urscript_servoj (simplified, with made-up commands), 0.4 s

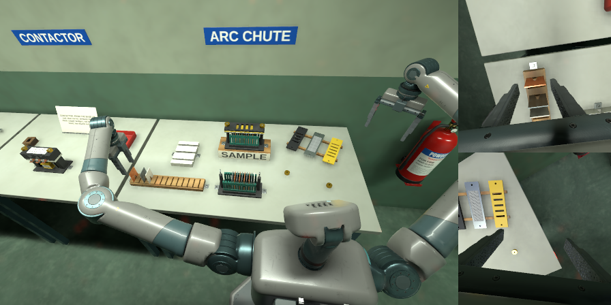R joints 135 43 -112 78 -61 106 -111, 602 -359 278, 0 0 -100, -58 -81 0, 128. L joints -17 104 24 67 101 -101 -107, 442 777 118, 0 -1 -100, 100 0 0, 66. Torso joints 566. Base. Camera -168 157 923, 67 13 -73, 13 -99 -6
right: servoj([2.3508, 0.7551, -1.9484, 1.3685, -1.0675, 1.8548, -1.9416])
right: rq_move(0)
left: servoj([-0.2899, 1.8208, 0.4190, 1.1715, 1.7542, -1.7692, -1.8661])
left: rq_move(123)
set_torso([0.566])
set_base([0.000, 0.000, 0.0000])

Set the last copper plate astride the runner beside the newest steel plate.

left: servoj([-0.2827, 1.8075, 0.4137, 1.1898, 1.7378, -1.7596, -1.8567])
set_base([0.000, 0.000, -0.0002])
